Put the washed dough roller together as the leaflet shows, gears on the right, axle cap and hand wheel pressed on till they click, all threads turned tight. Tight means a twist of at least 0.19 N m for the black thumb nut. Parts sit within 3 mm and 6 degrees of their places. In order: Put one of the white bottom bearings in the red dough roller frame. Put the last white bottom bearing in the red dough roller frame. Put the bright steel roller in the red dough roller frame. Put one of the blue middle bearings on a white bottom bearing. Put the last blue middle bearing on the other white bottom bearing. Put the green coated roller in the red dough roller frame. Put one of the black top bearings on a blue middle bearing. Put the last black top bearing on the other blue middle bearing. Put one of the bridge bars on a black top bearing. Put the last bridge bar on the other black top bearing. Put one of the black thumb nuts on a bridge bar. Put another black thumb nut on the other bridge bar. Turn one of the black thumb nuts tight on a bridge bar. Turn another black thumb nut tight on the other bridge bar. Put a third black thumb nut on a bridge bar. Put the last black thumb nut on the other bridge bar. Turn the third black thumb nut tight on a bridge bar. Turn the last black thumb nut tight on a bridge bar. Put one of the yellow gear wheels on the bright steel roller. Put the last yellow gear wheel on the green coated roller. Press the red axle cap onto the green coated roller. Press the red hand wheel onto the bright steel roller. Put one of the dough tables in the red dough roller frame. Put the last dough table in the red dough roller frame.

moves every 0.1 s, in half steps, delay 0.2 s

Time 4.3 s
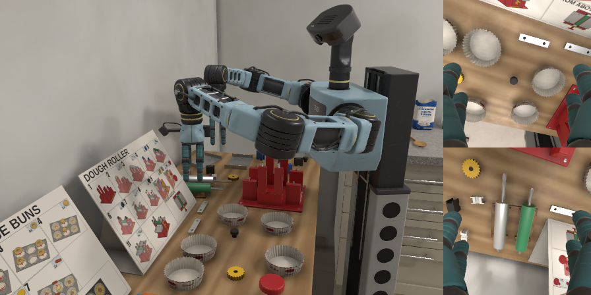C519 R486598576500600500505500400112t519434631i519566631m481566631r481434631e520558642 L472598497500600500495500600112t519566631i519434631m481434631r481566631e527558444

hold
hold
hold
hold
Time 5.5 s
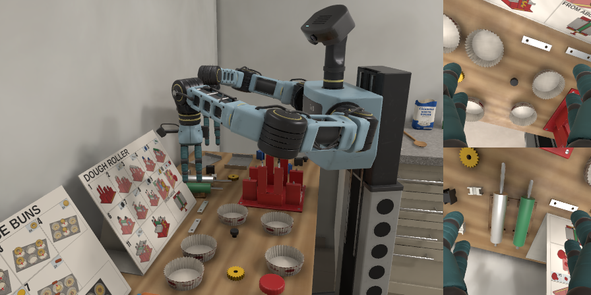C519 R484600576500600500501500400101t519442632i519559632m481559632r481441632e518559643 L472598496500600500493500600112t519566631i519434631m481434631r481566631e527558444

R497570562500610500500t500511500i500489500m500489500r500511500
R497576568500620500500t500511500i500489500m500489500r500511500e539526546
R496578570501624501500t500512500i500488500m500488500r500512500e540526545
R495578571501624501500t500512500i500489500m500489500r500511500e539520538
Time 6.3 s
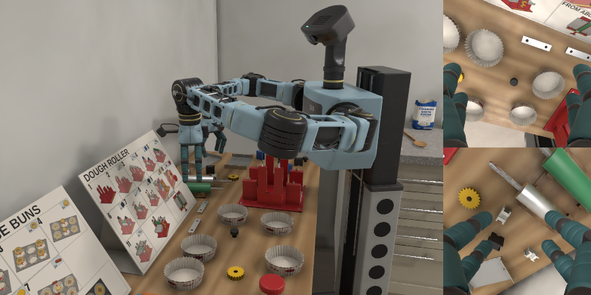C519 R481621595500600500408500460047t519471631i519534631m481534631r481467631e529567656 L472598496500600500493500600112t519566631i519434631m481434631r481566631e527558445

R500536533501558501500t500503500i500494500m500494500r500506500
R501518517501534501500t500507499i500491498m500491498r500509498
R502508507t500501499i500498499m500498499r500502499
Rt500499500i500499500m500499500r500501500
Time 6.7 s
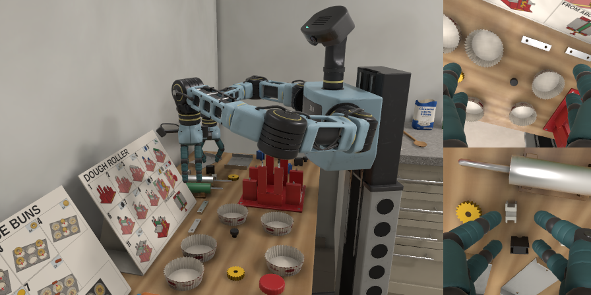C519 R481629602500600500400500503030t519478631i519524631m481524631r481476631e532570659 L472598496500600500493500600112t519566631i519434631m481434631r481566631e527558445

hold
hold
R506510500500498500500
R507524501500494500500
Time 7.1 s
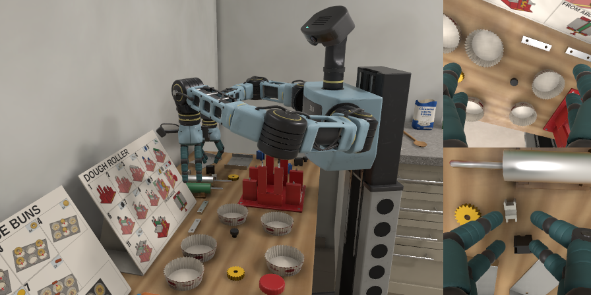C519 R481630602500600500400500507028t519478631i519522631m481522631r481478631e532570659 L472598496500600500493500600112t519566631i519434631m481434631r481566631e527558445

R514548502500492500500
R517564502500490500500
R517572502499492501500
R513568504499494501500
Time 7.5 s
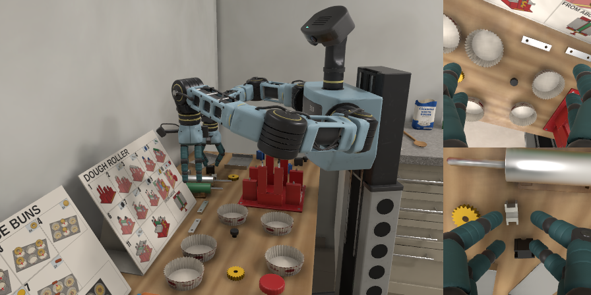C519 R482636603500600500400500504028t519478631i519522631m481522631r481478631e533572659 L472598496500600500493500600112t519566631i519434631m481434631r481566631e527558445

R509556502
R504544501
R503528500
hold
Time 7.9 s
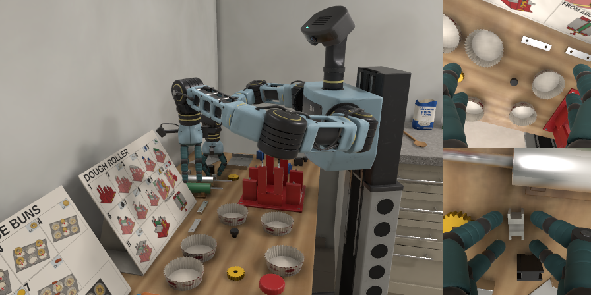C519 R483646603500600500400500501028t519478631i519522631m481522631r481478631e533575659 L472598496500600500493500600112t519566631i519434631m481434631r481566631e527558445

hold
hold
hold
R504500498t500505500i500495500m500495500r500505500
R504502498
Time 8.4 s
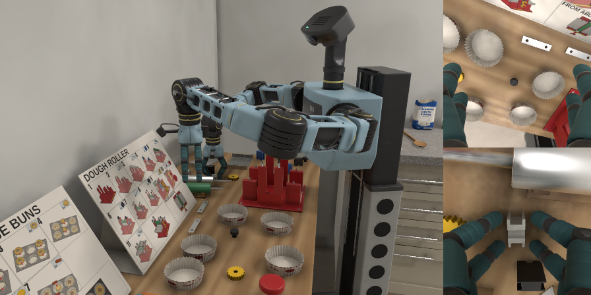C519 R483648603500600500400500501028t519478631i519522631m481522631r481478631e533575659 L472598496500600500493500600112t519566631i519434631m481434631r481566631e527558445

Rt500505500i500495500m500495500r500505500
Rt500505500i500495500m500495500r500505500
Rt500505500i500495500m500495500r500505500
Rt500501499i500498499m500498499r500502499
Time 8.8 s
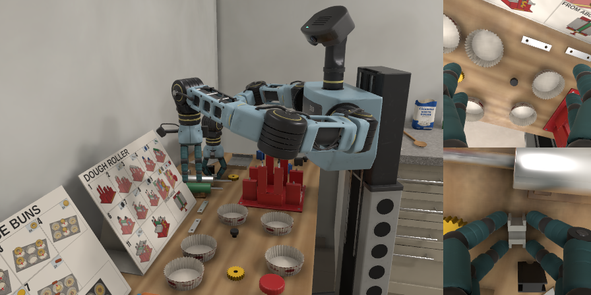C519 R484648603500600500400500501016t519484631i519516631m481516631r481484631e533575659 L472598496500600500493500600112t519566631i519434631m481434631r481566631e527558445

Rt500504498i500493497m500493497r500507497
hold
hold
R501496499
R501486499e496492496
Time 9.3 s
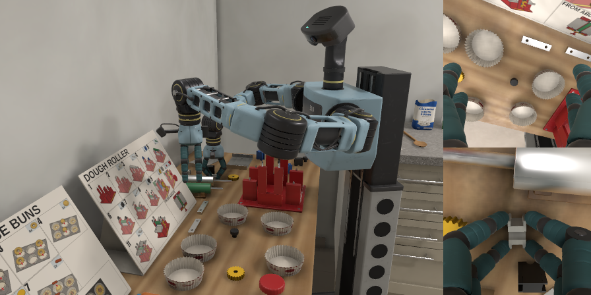C519 R484648603500600500400500501015t519484631i519515631m481516631r481484631e533575659 L472598496500600500493500600112t519566631i519434631m481434631r481566631e527559445

R501468499500498500500e497486497
R507440495500496500500e500478500
R512412490500492500500e503470506
R526382472500480500500
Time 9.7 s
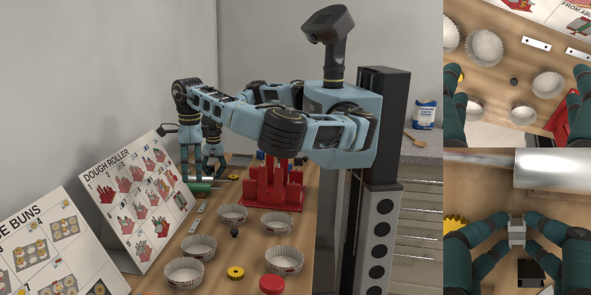C519 R484644603500600500400500501015t519484631i519515631m481516631r481484631e533573659 L472598496500600500493500600112t519566631i519434631m481434631r481566631e527558444

R539360454500466500500
R551346441501456499500
R558342434501450499500
R566346425501446499500
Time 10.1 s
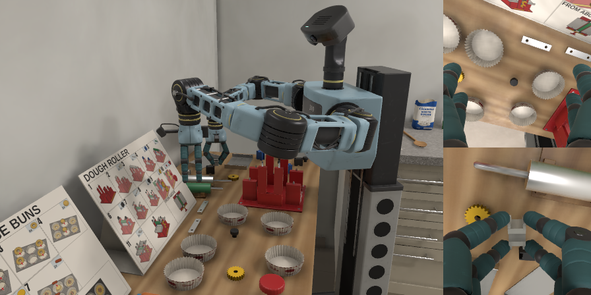C519 R488625597499600499401499487013t519485630i519514630m481516631r481484631e534568660 L472598496500600500493500600112t519566631i519434631m481434631r481566631e527558445

R574356416501442499500
R587384398501434499500e445444444
R601416384501426499500e436446428
R612452372501420499500
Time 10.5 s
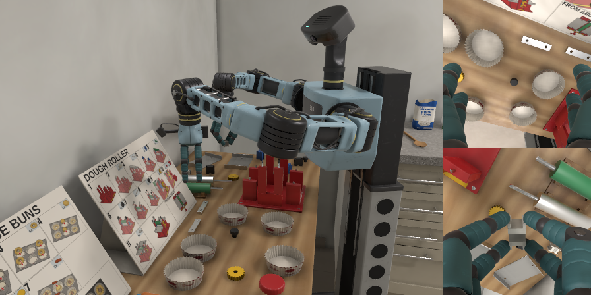C519 R499602585499600500409499458013t519485630i519514630m481516631r481484631e528560655 L472598496500600500493500600112t519566631i519434631m481434631r481566631e527558445

R618480364501418499500
R621504361500416497500
R620522363500416497500
R613536370497422497500e438490354
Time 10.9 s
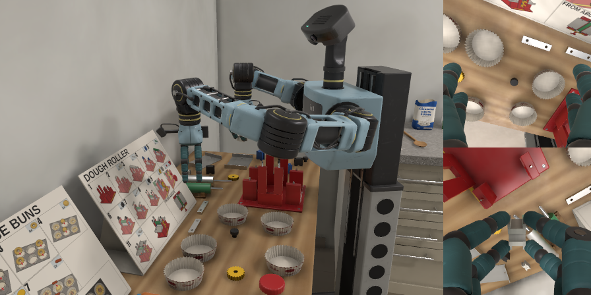C519 R516597564499600501435500424013t519485630i519514630m481516631r481484631e516553639 L472598496500600500493500600112t519566631i519434631m481434631r481566631e527558445

R601544386497430497500
R573548420497450497500
R546546453499470499500
R522534479499486499500
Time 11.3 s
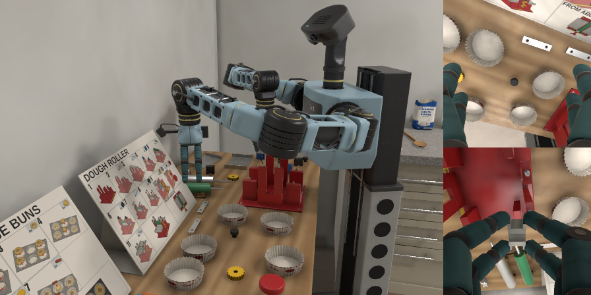C519 R531603546499600501469501405013t519485630i519514630m481516631r481484631e507552618 L472598495500600500493500600112t519566631i519434631m481434631r481566631e527558445

hold
R506508500t500502499i500497499r500506498
Rm500495498r500505498
hold
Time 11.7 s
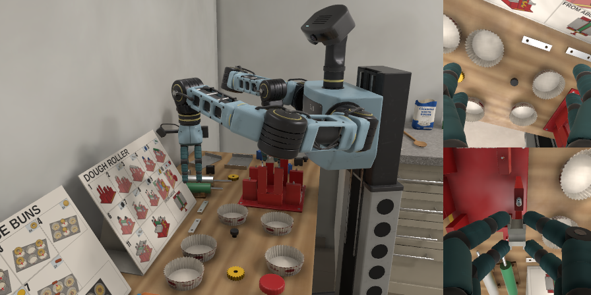C519 R534607543500600501474501403013t519485630i519514630m481516631r481484631e506554614 L472598496500600500493500600112t519566631i519434631m481434631r481566631e527558444

hold
R503506500500502503500t500501500
R504514498500502506500
R506522497500504508500
R504526496
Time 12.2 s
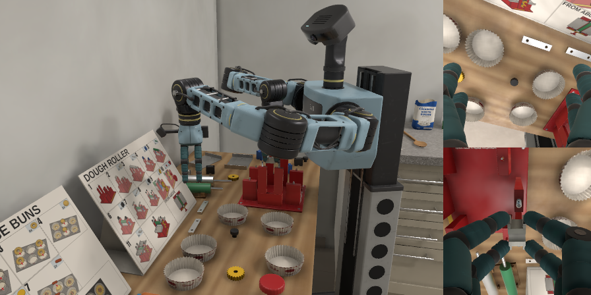C519 R534608543499600501474500403014t519484631i519515630m481516631r481484631e506554613 L472598496500600500493500600112t519566631i519434631m481434631r481566631e527558444

R506534497500502506500
R504542498
R503558500
R501572501
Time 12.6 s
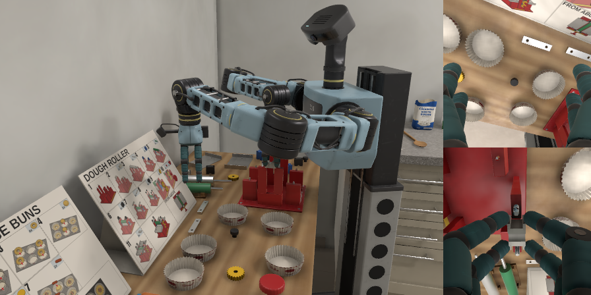C519 R534613542496600501473500404014t519484631i519514630m481516631r481484631e506555611 L472598496500600500493500600112t519566631i519434631m481434631r481566631e527558444

R501584501
R501584501t500503499m500494498r500507498
R504572501i500496499
R504554501e498520493
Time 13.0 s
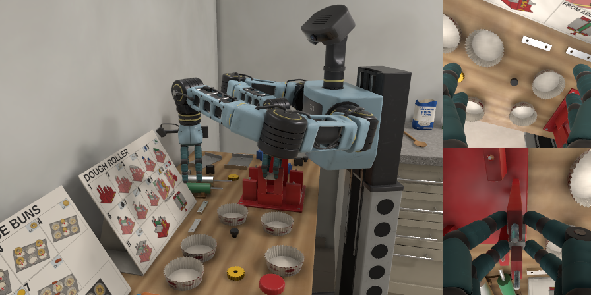C519 R534625542495600501472500404014t519484631i519514630m481516631r481484631e504561610 L472598496500600500493500600112t519566631i519434631m481434631r481566631e527558444

hold
R501514501m500493498
R501504501i500497499m500494498r500506498
Ri500498499m500495498
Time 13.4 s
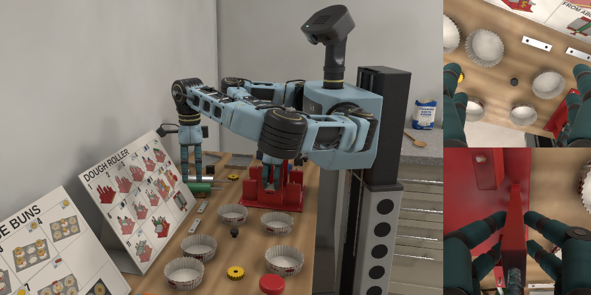C519 R534632542495600501473500404013t519485631i519514631m481515631r481484631e504563609 L472598496500600500493500600112t519566631i519434631m481434631r481566631e527558444

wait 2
R501502501t500501500i500499500m500497499r500503499 L501488501
Rt500499500i500499500m500499500r500499500 L501474501
Rt500498500i500502500m500502500r500498500 L501464501
R501500501t500496500i500504500m500504500r500496500 L501462501
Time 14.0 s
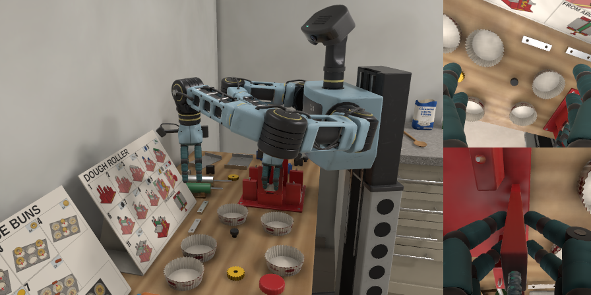C519 R534632542495600501473500404015t519484631i519515631m481516631r481484631e504563609 L472597496500600500493500600112t519566631i519434631m481434631r481566631e527558445

R501488501t500496500i500504500m500504500 L504472501
R501470501i500504500r500497500
R501440501t500498500i500503500m500502500
R501412501 L501496501
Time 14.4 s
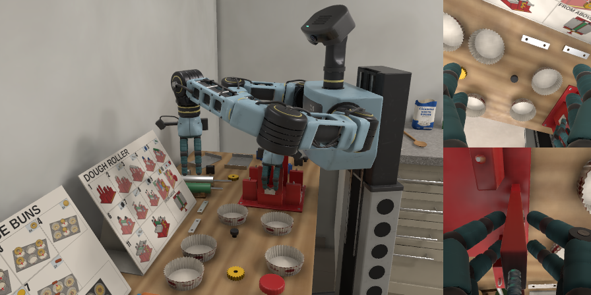C519 R534631542496600501473500404023t519480631i519519631m481520631r481480631e504563609 L472592496500600500493500600112t519566631i519434631m481434631r481566631e527556445

R501394501i500502500m500501500r500499500 L501498501
R503388503
R503406503
R504428501
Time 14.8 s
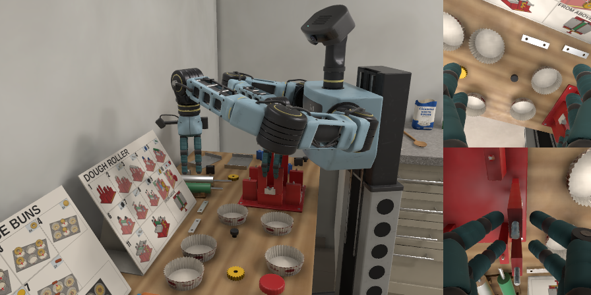C519 R534616542495600500472499404026t519479631i519521631m481521631r481479631e505556611 L472592496500600500493500600112t519566631i519434631m481434631r481566631e527556446

R503458500
hold
hold
R501496501
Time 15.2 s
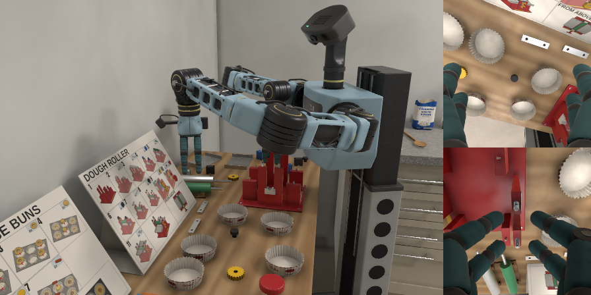C519 R534607542495600501473499404027t519479631i519522631m481521631r481478631e506553611 L472592496500600500493500600112t519566631i519434631m481434631r481566631e527556446

hold
hold
hold
hold
hold
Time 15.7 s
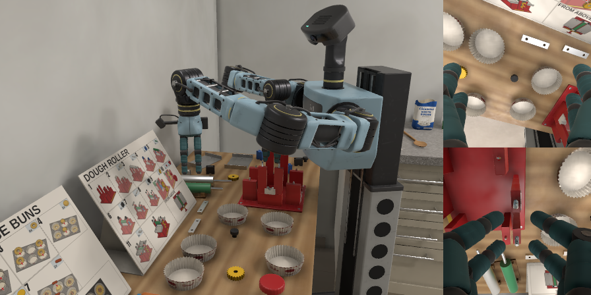C519 R534607542495600501473500404027t519479631i519522631m481521631r481478631e506553611 L472592496500600500493500600112t519566631i519434631m481434631r481566631e527556446

R500500503
hold
hold
R503500503
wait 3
R501496501e501492501 L501494501
R501482501e501478501 L501480501e499480501
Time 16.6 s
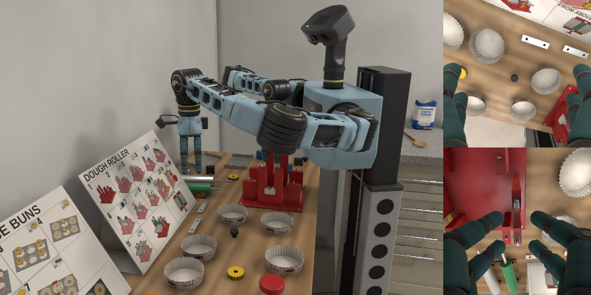C519 R534607542495600501473500404027t519479631i519522631m481521631r481478631e506553612 L472592496500600500493500600112t519566631i519434631m481434631r481566631e527556446

R501464501e501460501 L501462501e499462501
R503446500e500448500 L504446501e499448501
R503436500e500440500 L504436501e499440501
R503436500e500440500 L504436501e499438501
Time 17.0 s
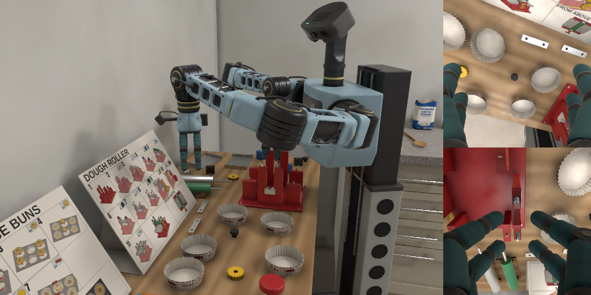C519 R534603542495600501473500404027t519479631i519522631m481521631r481478631e506548612 L472587496500600500493500600112t519566631i519434631m481434631r481566631e527551446

R501446501e499446501 L501446501e499444501
R501466501e499466501 L501464501
Re500482500
hold
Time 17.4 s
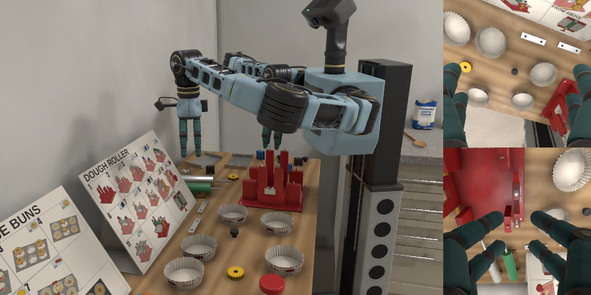C519 R534594542495600501473500404027t519479631i519522631m481521631r481478631e506539612 L472579496500600500493500600112t519566631i519434631m481434631r481566631e527542446

R501496501
hold
hold
hold
R492504512t500499500m500501500
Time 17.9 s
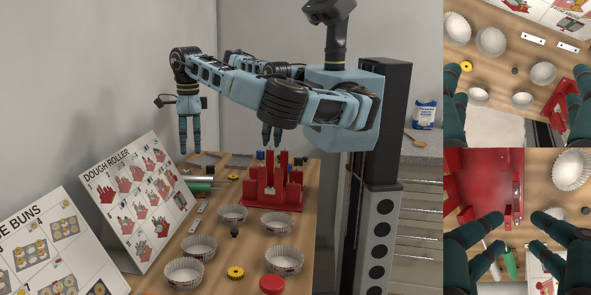C519 R534593542495600501473500404027t519479631i519522631m481521631r481478631e506538612 L472578496500600500493500600112t519566631i519434631m481434631r481566631e527542446

R478512524
R453524549500498500500
R428536573501494499500
R404548596501492499500
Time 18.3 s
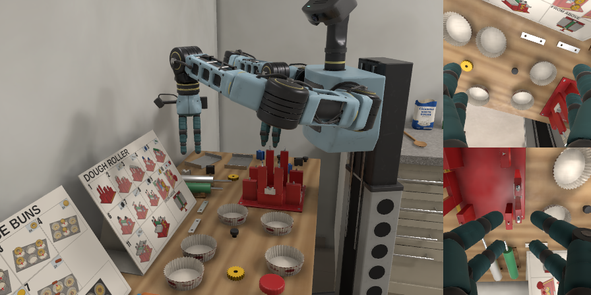C519 R531595545495600501473499404028t519478631i519522631m481522631r481478631e507540616 L472578495500600500493500600112t519566631i519434631m481434631r481566631e527542446

R390554611501492499500
R381560619501492499500
R378560622500492500500
R378562622500492500500e568534600
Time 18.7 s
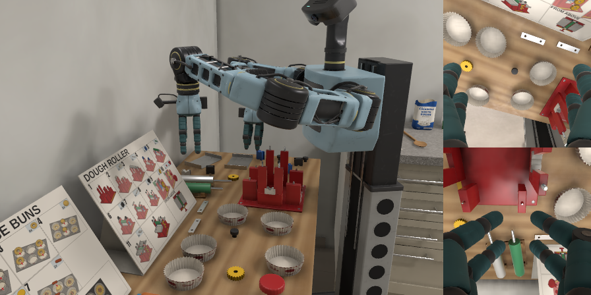C519 R515602560497600500477500403028t519478631i519522631m481522631r481478631e513548636 L472578496500600500493500600112t519566631i519434631m481434631r481566631e527542445

R377562623501490501500
R377562623503490500500
R375562622503490500500
R375562622503492500500
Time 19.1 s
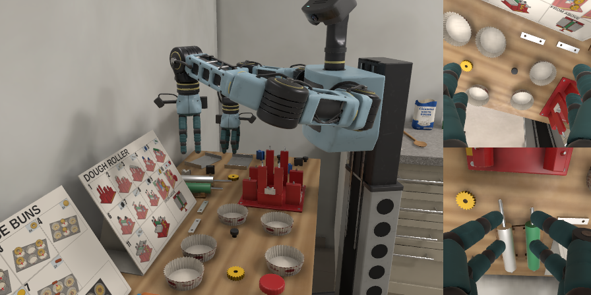C519 R495612579498600500482499402028t519478631i519522631m481522631r481478631e523553651 L472578496500600500493500600112t519566631i519434631m481434631r481566631e527542445

R375562622501492501500
R375562622501492501500
R378560622501490501500
R383556616501492501500e479514481
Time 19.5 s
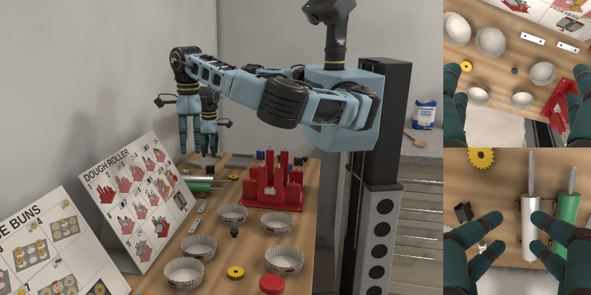C519 R476622597500600500487500401028t519478631i519522631m481522631r481478631e527557654 L472578496500600500493500600112t519566631i519434631m481434631r481566631e527542445

R393552605501492501500
R414540582501494501500
R439526558
R466514534
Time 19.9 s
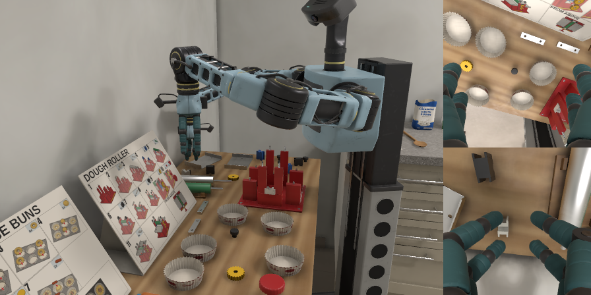C519 R458631614501600499491500400028t519478631i519522631m481522631r481478631e523559651 L472578496500600500493500600112t519566631i519434631m481434631r481566631e527542446

hold
hold
hold
hold
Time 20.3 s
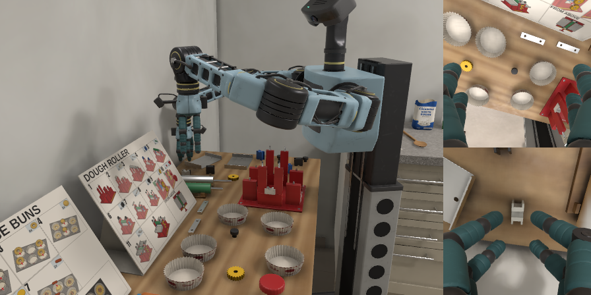C519 R454633619501600500492500400028t519478631i519522631m481522631r481478631e522560650 L472578496500600500493500600112t519566631i519434631m481434631r481566631e527542446

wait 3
R503496497
hold
hold
R503498497
hold
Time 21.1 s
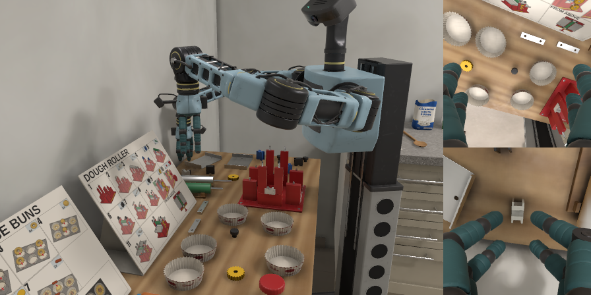C519 R454632618500600500492500400028t519478631i519522631m481522631r481478631e522560650 L472578496500600500493500600112t519566631i519434631m481434631r481566631e527542446

hold
R501510499
R501522499500504500500
R501542499500508500500
R500556500500510500500
R501562499500508500500
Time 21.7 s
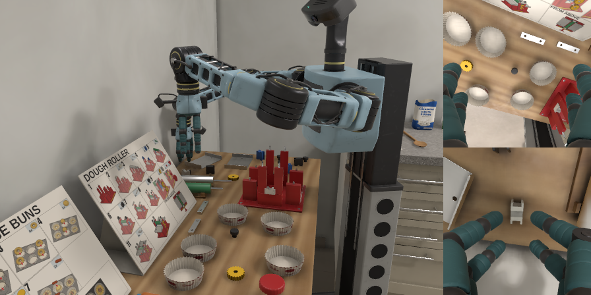C519 R454634618500600500491500400028t519478631i519522631m481522631r481478631e522561649 L472578496500600500493500600112t519566631i519434631m481434631r481566631e527542446

R500558500501506501500
R503550500
R503540500
hold
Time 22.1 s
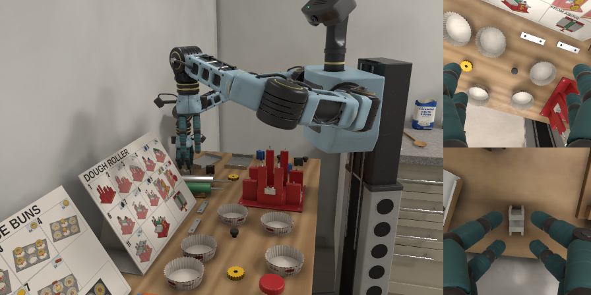C519 R453644618501600500486500401028t519478631i519522631m481522631r481478631e520565647 L472578496500600500493500600112t519566631i519434631m481434631r481566631e527542446

R503512500
R503504500499500501500
hold
hold
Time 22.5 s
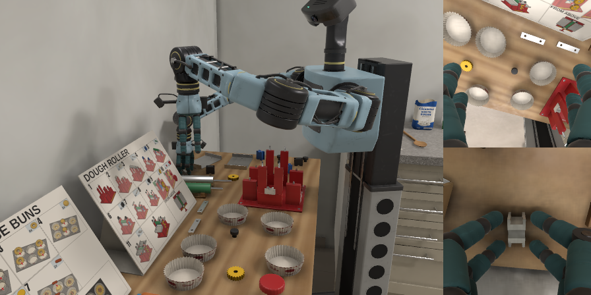C519 R454648618500600501486501401028t519478631i519522631m481522631r481478631e520567646 L472578496500600500493500600112t519566631i519434631m481434631r481566631e527542446

hold
Rt500504500i500496500m500496500r500505500 L503488500
L503476500
Rt500504500i500496500m500496500r500505500 L503464500e496480510
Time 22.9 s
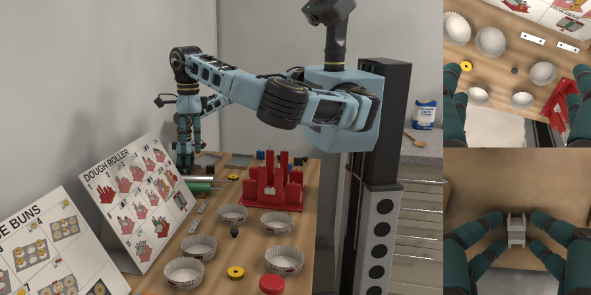C519 R454648618500600500486500401026t519479631i519521631m481521631r481479631e520567647 L472578496500600500493500600112t519566631i519434631m481434631r481566631e527542446

R503500500t500504500i500496500m500496500r500505500 L503462500e500474508
Rt500504500i500496500m500496500r500505500 L503470500e502476507
Rt500504500i500496500m500496500r500505500
Rt500501500i500498499m500497499r500503499
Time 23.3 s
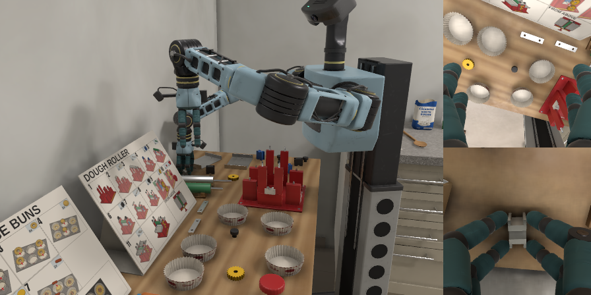C519 R454648618500600500486500401017t519484631i519517631m481517631r481485631e520567646 L472572496500600500493500600112t519566631i519434631m481434631r481566631e527538446

Rt500503498i500494497m500493497r500507497
hold
R501496499i500494498
R501486499t500503499m500494498r500506498
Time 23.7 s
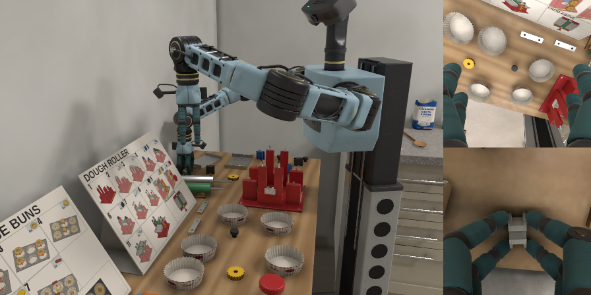C519 R454649618500600500486500401015t519484630i519516630m481517631r481486631e520567646 L472572496500600500493500600112t519566631i519434631m481434631r481566631e527538447

R503470500i500495499
R508444500
R520418502
R545402504
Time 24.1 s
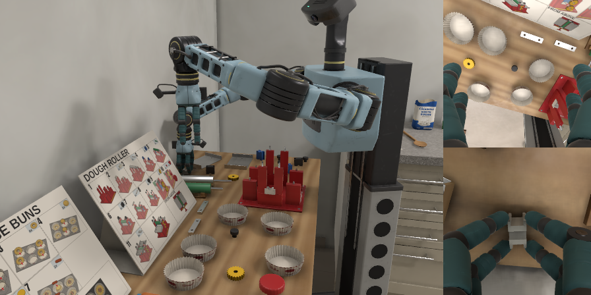C519 R454645618500600500486500401016t519484630i519516631m481517631r481486631e521565648 L472572496500600500493500600112t519566631i519434631m481434631r481566631e527538447

R568398505e551456554
R571416505
R560438503
R537464501
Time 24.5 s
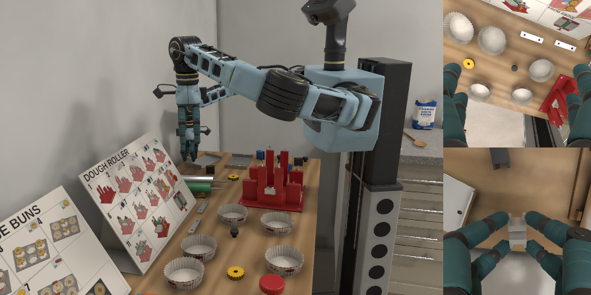C519 R462630619499600500486500401016t519484630i519516631m481517631r481486631e528559655 L472572496500600500493500600112t519566631i519434631m481434631r481566631e527538447

hold
hold
hold
hold
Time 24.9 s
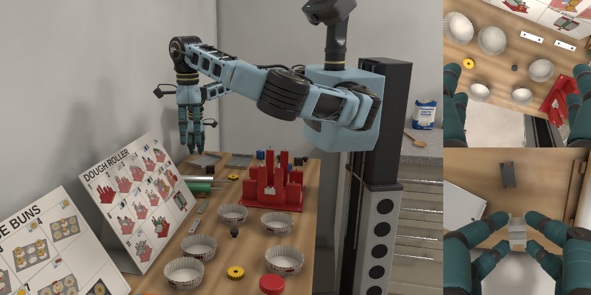C519 R466626619499600500486500401016t519484630i519516631m481517631r481486631e531557658 L472572496500600500493500600112t519566631i519434631m481434631r481566631e527538447

hold
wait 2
B500501494
B499504482
B499507469
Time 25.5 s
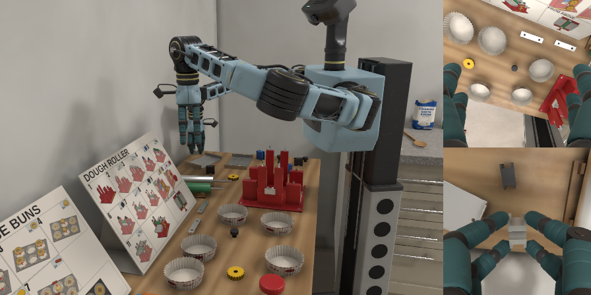C519 R466626619500600500486500401016t519484630i519516631m481517631r481486631e532557658 L472572496500600500493500600112t519566631i519434631m481434631r481566631e527538447

B498510457
B498512446
B498515437
B498516429
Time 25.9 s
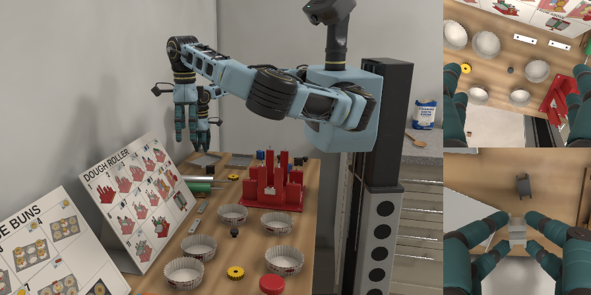C519 R475626628500600500476500403016t519484630i519516631m481517631r481486631e546557661 L468572505500600500502500600112t519566631i519434631m481434631r481566631e517538452

B498517424
L503500497 B498518420
B498519419
B497518420
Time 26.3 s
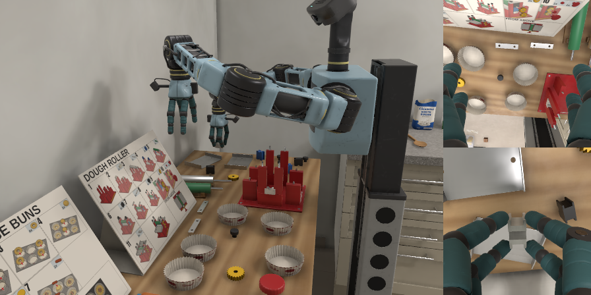C519 R495626645500600500457500410016t519484630i519516631m481517631r481486631e573557662 L464572525500600500523500597112t519566631i519434631m481434631r481566631e499538464

B497517424
B498516430
B498515438
B498512447
